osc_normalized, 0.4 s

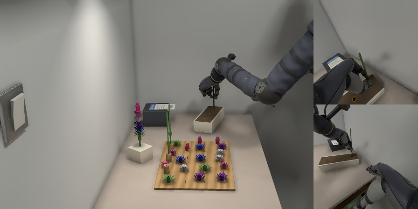R 335 -147 104, 34 37 -86, 78 -63 3, 96, tips 15 -12 123, 21 106 124, 4 106 125, -13 107 122, -28 104 102. L 558 -140 114, -10 -41 -91, -96 28 -2, 1, tips 16 -35 124, 16 -57 126, 6 -45 63, -10 -43 56, -22 -42 51. Camera 115 1601 652, 36 -88 -30, -93 -37 -5

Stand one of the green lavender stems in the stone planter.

[0.000, 0.000, 0.000, 0.000, 0.000, 0.000, -1.00, 0.000, 0.000, 0.000, 0.000, 0.000, 0.000, 0.000, 0.000, 0.000, 0.000, 0.000, 0.000, 0.000, 0.000, 0.000, -0.002, -0.001, -0.122, 0.000, 0.000, 0.000, 1.00, 0.000, 0.000, 0.000, 0.000, 0.000, 0.000, 0.000, 0.000, 0.000, 0.000, 0.000, 0.000, 0.000, 0.000, 0.000]
